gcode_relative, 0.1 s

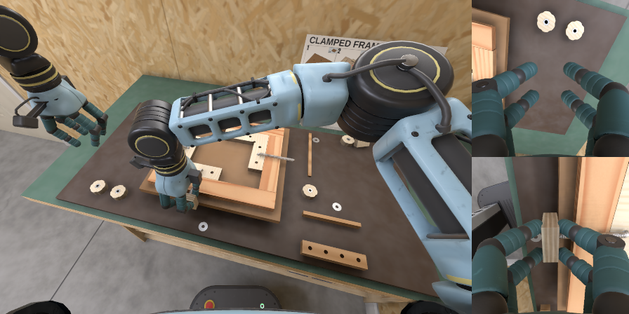R 339 122 103, 0 1 -100, 97 -25 0, 12, tips 19 -14 130, 19 14 130, -19 15 130, -19 -14 130. L 448 346 198, 0 0 -100, 0 100 0, 27, tips 19 21 131, 19 -21 131, -19 -21 131, -19 21 131. Base. Head 0 52. Camera 129 2 528, 61 0 -79, 0 -100 0

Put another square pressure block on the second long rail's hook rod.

T1 G91 G1 X1.5 Y-0.7 Z0.2 A0.0 B0.0 C0.0 S0.2
